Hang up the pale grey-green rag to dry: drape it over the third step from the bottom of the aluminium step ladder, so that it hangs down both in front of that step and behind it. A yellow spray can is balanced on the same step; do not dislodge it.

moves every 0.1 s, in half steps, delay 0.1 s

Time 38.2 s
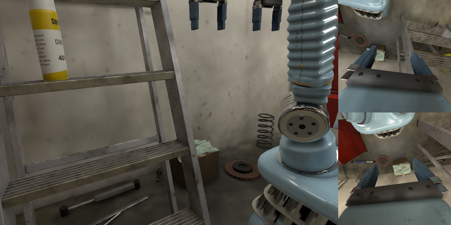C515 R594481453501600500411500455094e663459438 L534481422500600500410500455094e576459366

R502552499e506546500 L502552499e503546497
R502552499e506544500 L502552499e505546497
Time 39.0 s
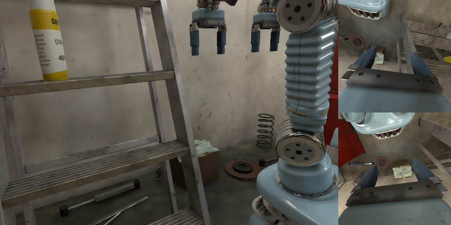C515 R594500453501600500411500455094e664477438 L533500422500600500410500455094e576477365

R502538499e500544500 L502538499e499544502
R502526499e492544500 L502526499e494544505
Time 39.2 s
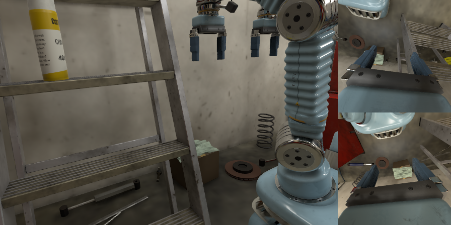C515 R594505453501600500411500455094e664481438 L534505422500600500411500455094e576482365

R502512499e492530500 Le494528505
hold
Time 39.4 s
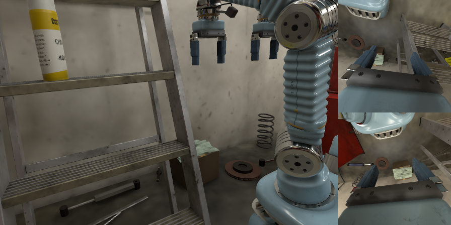C515 R594508453501600500411500455094e663486438 L534507422500600500411500455094e576486366

hold
hold
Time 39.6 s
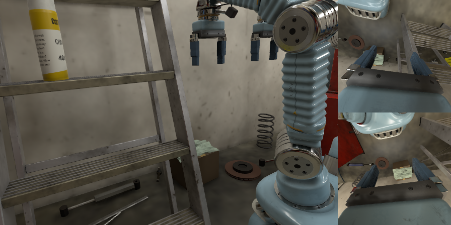C515 R594507453501600500411500455094e662487438 L534507422500600500410500455094e575487366

hold
hold
L514524531508508500476
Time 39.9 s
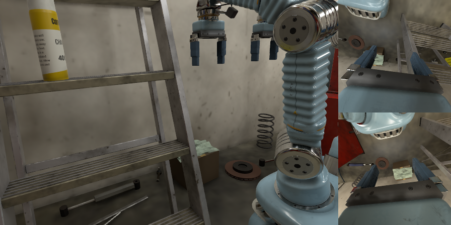C515 R594508453501600500411501455094e662487438 L534507422500600500410500455094e576487366

L525548565515518498500
L533564589519522499500
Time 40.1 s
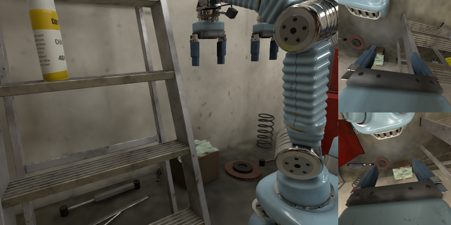C515 R594508453501600500411501455094e662487438 L534509424500600502410501457094e576487366

R502498501 L533568595519524499500
L534570599521524500500
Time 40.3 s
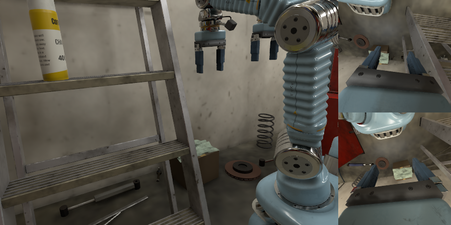C515 R594508453501600500411501455094e662487438 L537516432501600507407504464070e576487365

L530570598521522498500
L527570600521522500500
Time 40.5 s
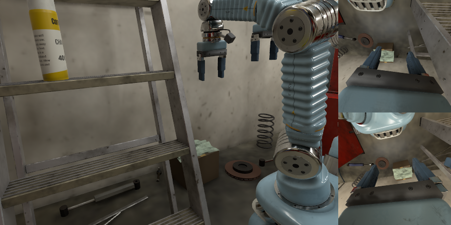C515 R594508453501600500411501455094e662487438 L540523442502599514404506472070e574487366

L525572601519522499500
L523572600519520499500
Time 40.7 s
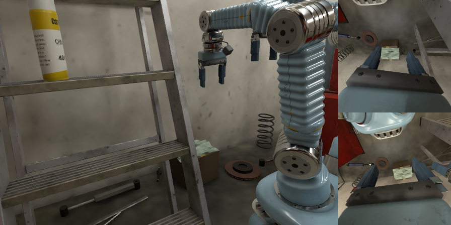C515 R594508453501600500411501455094e662487438 L543530452504598520402508480070e572488368

L521572600516518501500
L519572599516518501500
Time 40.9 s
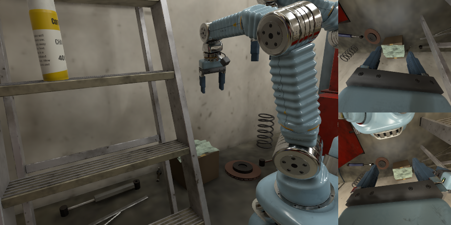C515 R594508453501600500411501455094e663487438 L545538462506597525401509487070e567488372

L517572599516518501500
L515572600515516500500
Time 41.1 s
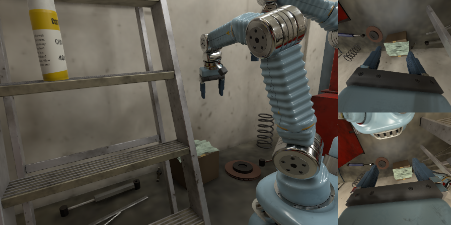C515 R594508453501600500411500455094e663487438 L547545472507595529401509494070e562489377

L515574600515516500500
L511574597514516502500
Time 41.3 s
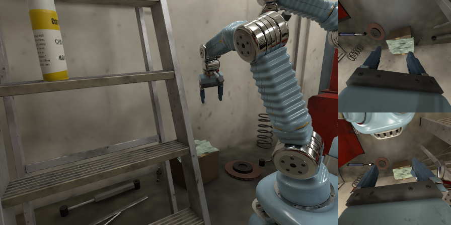C515 R594508453501600500411500455094e663487438 L548553482509594533400510500070e556492383

L511574597514516502500
L511574599514514502500
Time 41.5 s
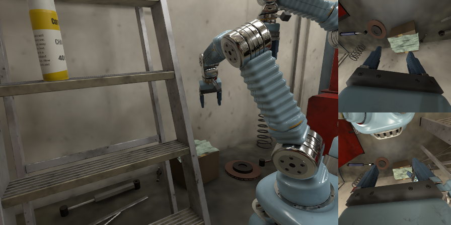C515 R594508453501600500411500455094e663487438 L550560491511592537401510506070e550495391

L511574599514514502500
L511576597514514502500
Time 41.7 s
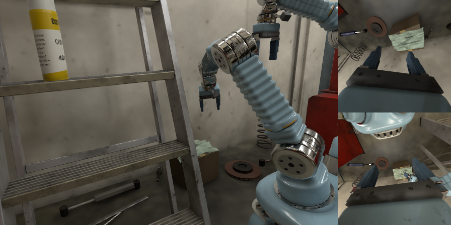C515 R594508453501600500411500455094e663487438 L551568501513591540401509512070e546499399

L510576596514514502500
L510574595514514502500
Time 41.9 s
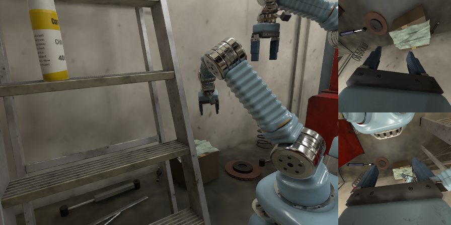C515 R594508453501600500411500455094e663487438 L552576511515589543402508517070e542504408

L510576596514514502500e473574586
L510578596514514502500
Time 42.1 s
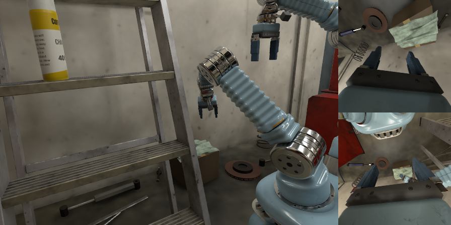C515 R594508453501600500411500455094e663487438 L553584520517587546403507522070e539510416

L508576594513512504500
L508578594513512504500
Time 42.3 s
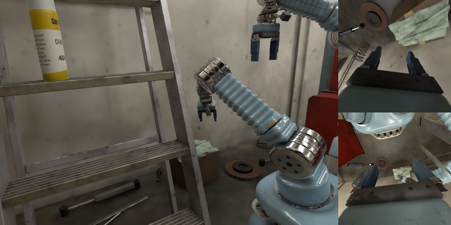C515 R594508453501600500411500455094e663487438 L554592530519585549404505528070e537518425

L510578595513512504500
L509580592513512504500
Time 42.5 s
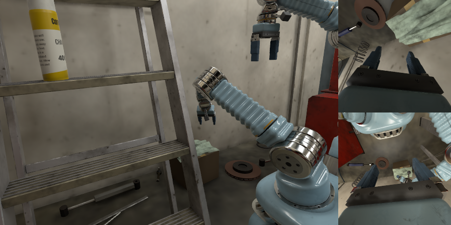C515 R594508453501600500411500455094e663487438 L555599539520583551405503532070e537526433

L509578590513512504500
L508582588513512504500
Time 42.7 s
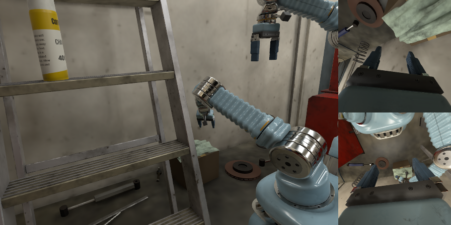C515 R594508453501600500411500455094e663487438 L555608548522582554407501536070e538536441

L507582583513510504500
L507580571512508503500
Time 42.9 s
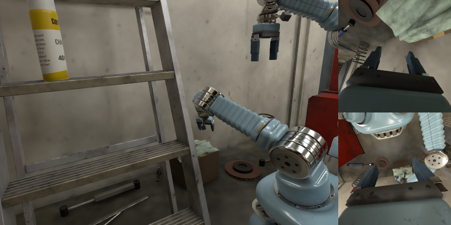C515 R594508453501600500411500455094e663487438 L556616557523580556408499540070e540546448

L505570554510506503500
L500544529
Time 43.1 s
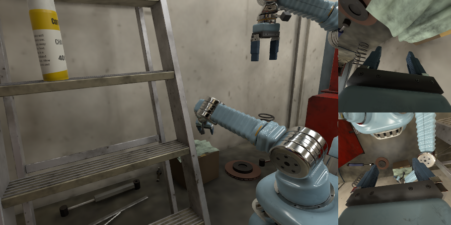C515 R594508453501600500411500455094e663487438 L557624565525578558410496543070e544558453

L500516513
hold
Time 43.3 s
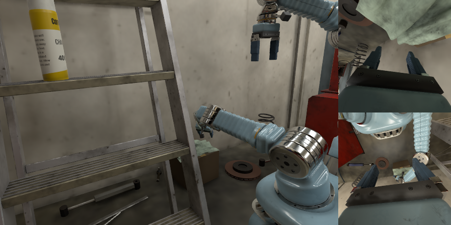C515 R594508453501600500411500455094e663487438 L557630568525577559411495544070e547565456

L500498500
hold
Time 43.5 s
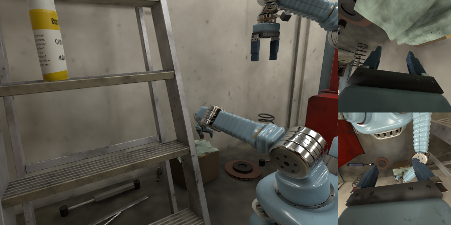C515 R594508453501600500411500455094e663487438 L557630569525576560410495544070e547565456

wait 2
L501494498
hold
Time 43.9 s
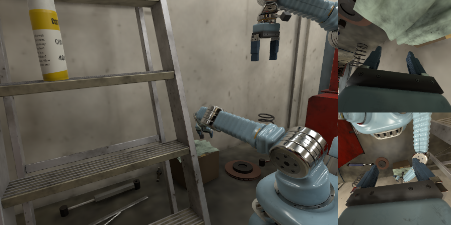C515 R594508453501600500411500455094e663487438 L557630569525576560410494544070e547565456

hold
hold
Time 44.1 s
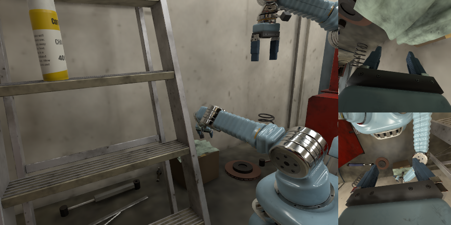C515 R594508453501600500411500455094e663487438 L557630569525576560410494544070e547565456

L499522498
L499546496
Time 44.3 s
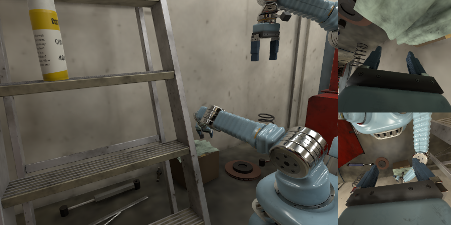C515 R594508453501600500411500455094e663487438 L557630569525576560410494544070e547565456

L497558495
L497550497
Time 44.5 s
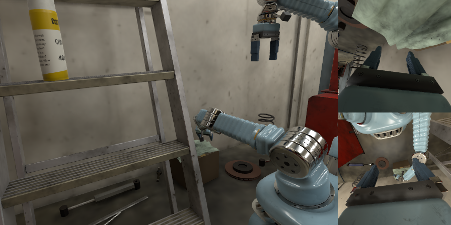C515 R594508453501600500411500455094e663487438 L557636568525576560410495544070e547568456

L497546495
L499540496
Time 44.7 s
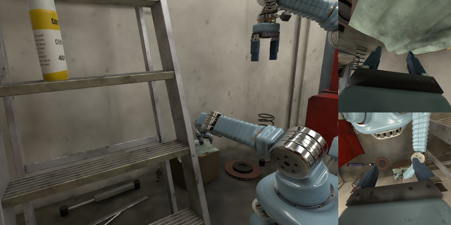C515 R594508453501600500411500455094e663487438 L557641568525576560410495544070e547571457

L499522498
hold
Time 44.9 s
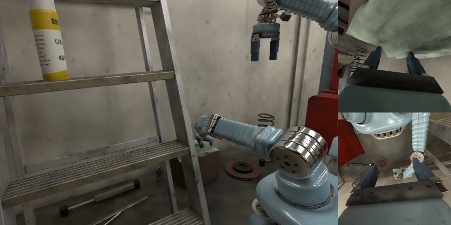C515 R594508453501600500411500455094e663487438 L556646568525576560410495544070e548574457

hold
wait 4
L500498500500500500490
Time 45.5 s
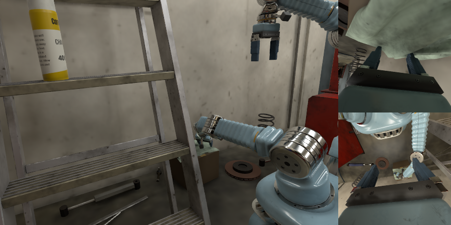C515 R594508453501600500411500455094e663487438 L556646568525576560410494544070e548575457

L500498500500500500490
L501496498500500500490
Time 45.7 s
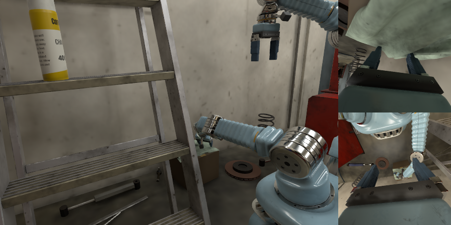C515 R594508453501600500411500455094e663487438 L556646568525576560410495544069e548575457

L501496498500500500490
L500496500500500500490
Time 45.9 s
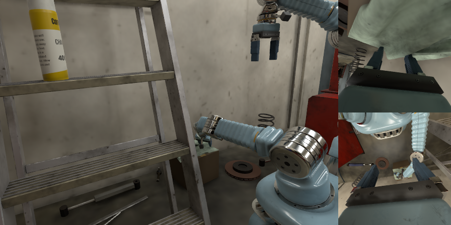C515 R594508453501600500411500455094e663487438 L556646568525576560410495544059e548575457

L502496501500500500460
L502496501500500500460
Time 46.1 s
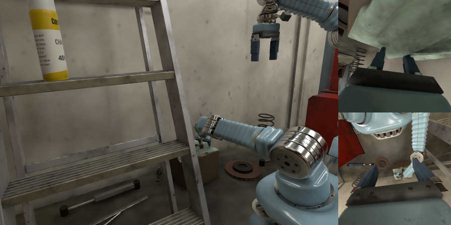C515 R594508453501600500411500455094e663487438 L556646568525576560410495544049e548576457

L501496498500500500490
L501498498500500500490
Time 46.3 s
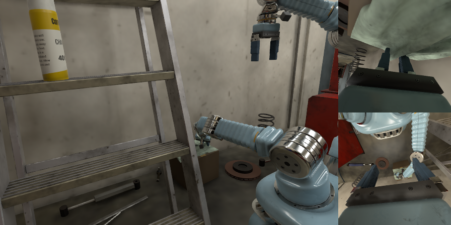C515 R594508453501600500411500455094e663487438 L556646568525576560410495544020e548576457

L500496500502500501491
L500496500500500500478
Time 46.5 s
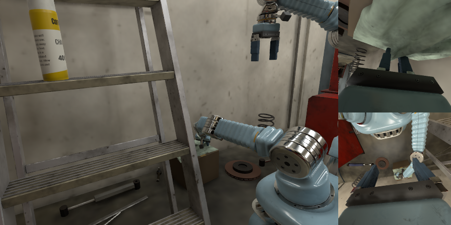C515 R594508453501600500411500455094e663487438 L556646567525576559410495544022e548575457

hold
hold
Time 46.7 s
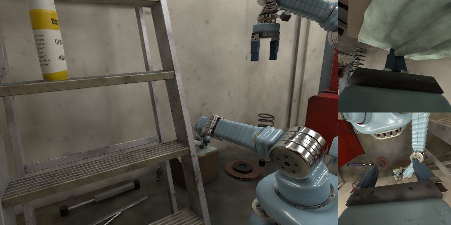C515 R594508453501600500411500455094e663487438 L556646568525576560410495544006e548576457

hold
L502480492
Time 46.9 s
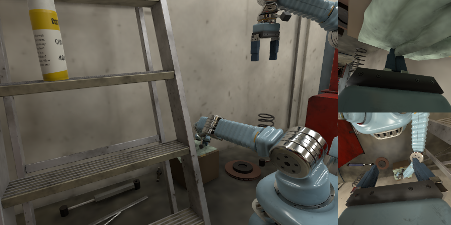C515 R594508453501600500411500455094e663487438 L556646568525576559410495544006e548576457

L504450480
L505424462499498502500
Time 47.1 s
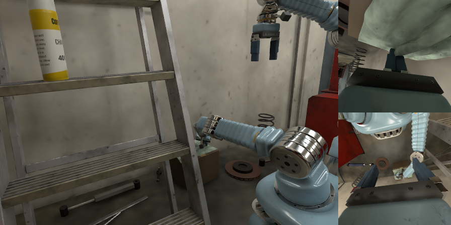C515 R594508453501600500411500455094e663487438 L557645567525576559410495544006e548575457

L508414444498496501500
L510416428496494499500e461382449
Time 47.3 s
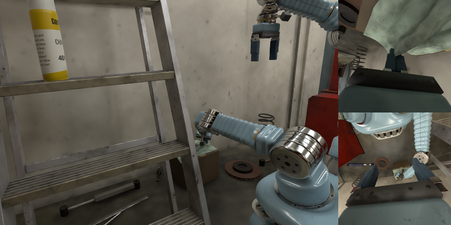C515 R594508453501600500411500455094e663487438 L557638564524576560410495543006e543565454

L509418419496494499500e469386443
L509420413496494499500
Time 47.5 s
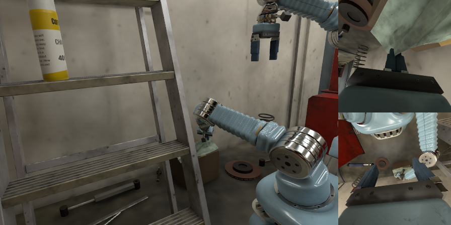C515 R594508453501600500411500455094e663487438 L558630557523577560409495541006e539553449

L509424413496494501500
L509424411496494501500
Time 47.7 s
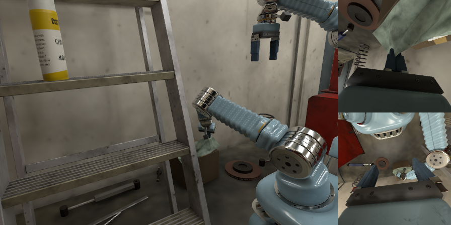C515 R594508453501600500411500455094e663487438 L558623549522577560408495539006e537541443

L509424411496494501500
L505426410496492499500
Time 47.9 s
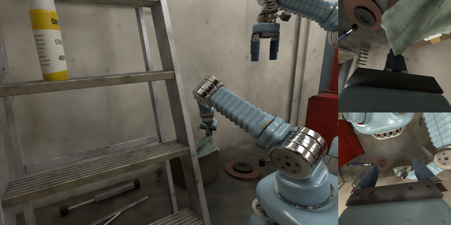C515 R594508453501600500411500455094e663487438 L559615540520578559407495537006e537530436

L505428410496492499500
L503428409496492501500
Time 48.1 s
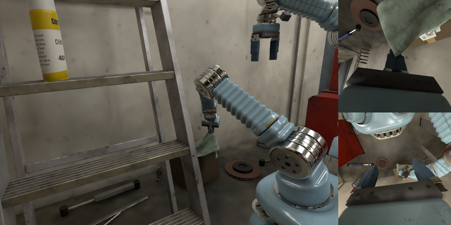C515 R594508453501600500411500455094e663487438 L560608531518579559406496535006e538520429

L503428409496492501500
L501428409496492501500
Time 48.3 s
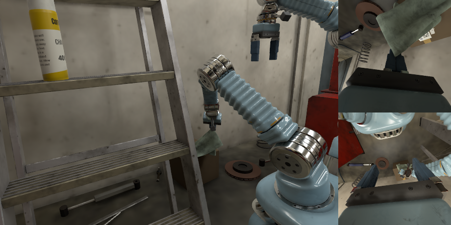C515 R594508453501600500411501455094e663487438 L560601522517579559405496532006e540512420

L498430408496492501500
L496428407496492501500
